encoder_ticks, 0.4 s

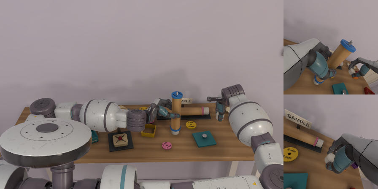R joints -34 92 76 98 78 -61 23, 713 -642 71, 1 0 -100, 99 -17 1, 30, tips 22 33 153, 34 83 154, 8 84 154. L joints 122 5 -88 110 21 -68 150, 656 -399 142, 17 -88 -45, -98 -18 -1, 36, tips 22 -29 153, 34 -85 154, 9 -86 154. Torso joints 275. Camera -388 -297 1015, 81 5 -59, 3 -100 -3
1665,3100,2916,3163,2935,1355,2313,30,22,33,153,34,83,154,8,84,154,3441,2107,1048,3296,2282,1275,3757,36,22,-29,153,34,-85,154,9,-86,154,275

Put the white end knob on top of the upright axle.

1671,3102,2918,3159,2947,1349,2296,15,25,69,139,32,64,148,8,65,147,3440,2106,1046,3294,2282,1276,3756,21,22,-66,141,31,-67,149,8,-66,147,275
